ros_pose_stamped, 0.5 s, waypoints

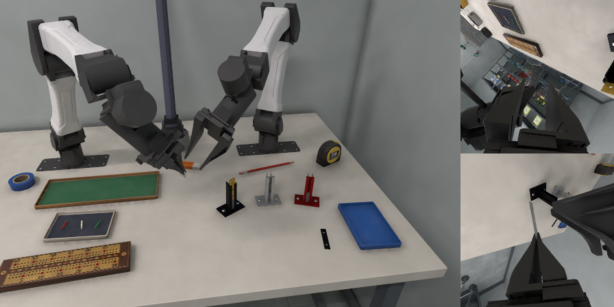R 374 30 153, 4 65 -76, -53 66 54, 2. L 325 63 143, 53 -65 -54, 45 76 -47, 40. Camera 967 58 548, -85 11 -52, 13 99 -1
right_pose: {position: {x: 0.3739, y: 0.0303, z: 0.1527}, orientation: {x: -0.250, y: 0.904, z: 0.328, w: 0.113}}
right_gripper: {position: 0.0017}
left_pose: {position: {x: 0.3247, y: 0.0631, z: 0.1428}, orientation: {x: 0.125, y: 0.869, z: -0.323, w: 0.353}}
left_gripper: {position: 0.0397}

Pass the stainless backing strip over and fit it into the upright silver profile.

right_pose: {position: {x: 0.3599, y: 0.0692, z: 0.1533}, orientation: {x: -0.336, y: 0.871, z: 0.319, w: 0.162}}
right_gripper: {position: 0.0004}
left_pose: {position: {x: 0.2970, y: 0.1830, z: 0.1461}, orientation: {x: 0.085, y: 0.909, z: -0.256, w: 0.316}}
